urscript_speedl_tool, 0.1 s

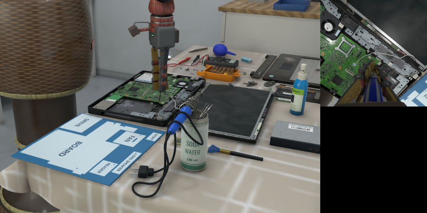R 6 394 1099, 0 100 0, 31 0 -95, 10. Base. Camera 457, 0 39 92, 100 -1 0

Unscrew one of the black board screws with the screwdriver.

speedl(in_tool([0.005, 0.011, 0.007, -0.04, 0.07, 2.10]), a=5)
rq_move(252)
set_base([0.000, 0.000, 0.00])
